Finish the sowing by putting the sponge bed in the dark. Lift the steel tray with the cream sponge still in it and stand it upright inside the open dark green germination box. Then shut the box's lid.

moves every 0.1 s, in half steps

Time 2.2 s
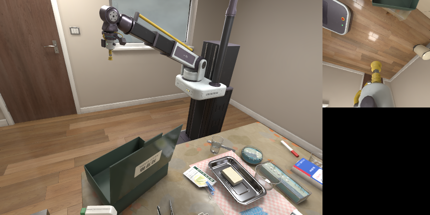C529 R441549452491599505456500410040e462511466

hold
R514506493498498501500
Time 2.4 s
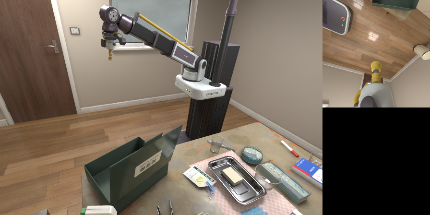C529 R441550452491599505456500410040e462511466

R538518481491496502500
R563528471486494505500
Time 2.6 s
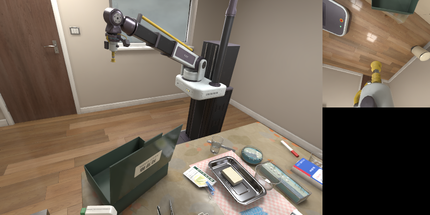C529 R446552449490599500458496409040e466513466

R580536463482492506500
R587540460480490507500
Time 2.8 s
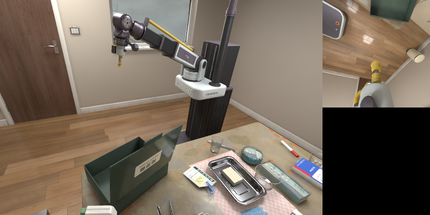C529 R455556445487599493461489409040e474517466

R589540459480490507500
R589540459480490507500
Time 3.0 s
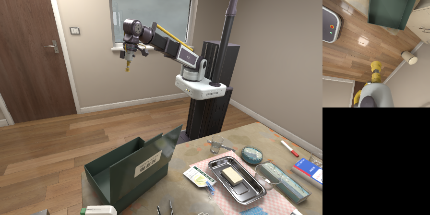C529 R465561441484598485465481408040e485522466

R590542457480490505500
R591544457483490504500
